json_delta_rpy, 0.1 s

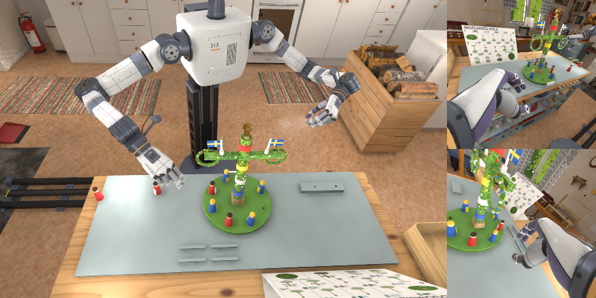R 540 -386 203, 20 25 -95, 90 34 28, 38, tips 15 20 124, 24 74 126, 6 73 125, -10 40 66, -21 39 60. L 492 229 215, -30 -65 -70, -84 53 -13, 36, tips 15 -21 125, 24 -73 125, 6 -72 125, -10 -40 66, -22 -39 59. Base. Camera 1055 -495 891, -60 34 -72, 45 89 4

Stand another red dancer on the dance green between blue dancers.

{"right": {"position": {"x": -15.1, "y": -8.2, "z": -9.8}, "rotation": {"roll": 1.2, "pitch": 2.0, "yaw": -5.1}}}
